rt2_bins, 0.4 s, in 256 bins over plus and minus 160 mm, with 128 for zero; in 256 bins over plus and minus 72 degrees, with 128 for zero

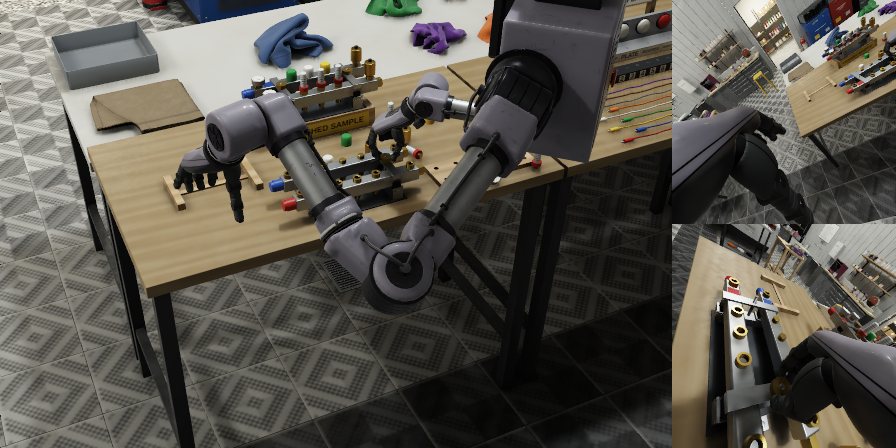R 426 -352 92, -1 1 -100, 100 8 0, 22, tips 14 28 124, 22 66 125, 5 65 125, -12 41 57, -28 39 52. L 480 400 458, 0 0 -100, -82 57 0, 96, tips 15 12 123, 26 -105 124, 5 -106 125, -16 -106 122, -40 -102 103. Base. Camera -134 1454 1335, 29 -74 -61, -93 -36 -1

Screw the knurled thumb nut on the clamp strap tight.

0 129 127 127 128 128 51 235 128 128 128 128 129 128 128 128 128 128 129 127 128 128 128 128 128 128 128 128 128 0 128 128 128 128 128 128 128 128 128 128 128 128 128 128 128 128 128 128
